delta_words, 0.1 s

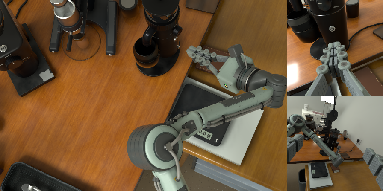R 335 691 33, -69 7 72, 72 -4 69, 116. L 42 1055 416, -71 41 57, 62 0 78, 0. Camera 1153, -8 96 28, 100 9 0

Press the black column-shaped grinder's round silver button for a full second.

L left 6 up 3 away 6 tipaway 0
